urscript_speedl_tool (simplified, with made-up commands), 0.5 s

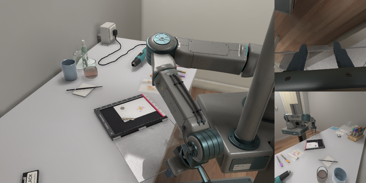R 122 647 496, -19 91 37, -88 1 -48, 50. Camera 1428, 0 57 82, 100 0 0

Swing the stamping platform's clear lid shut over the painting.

speedl(in_tool([0.019, -0.007, 0.062, 0.00, 0.00, 0.00]), a=5)
rq_move(139)
